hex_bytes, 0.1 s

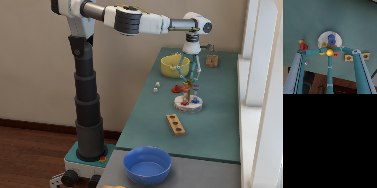R 227 781 1619, 0 100 0, -43 0 -90, 22, tips 0 -17 199, 15 8 198, -15 9 199. Base. Camera 927, 0 47 88, 100 1 0

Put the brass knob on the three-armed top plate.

8008008008057FBA8CF57800800800800800800800800800800800800
